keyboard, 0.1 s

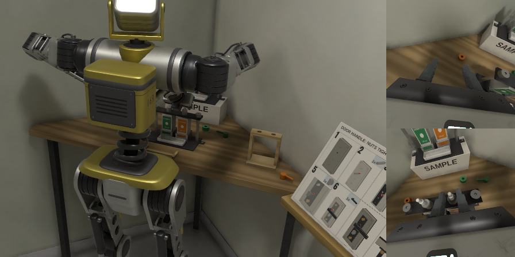R -1 695 1566, 26 64 72, 94 0 -34, 26. L -271 710 1606, 7 62 78, 100 0 -9, 60. Base. Camera 848, 2 45 89, 100 -5 0

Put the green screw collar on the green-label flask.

R> r9
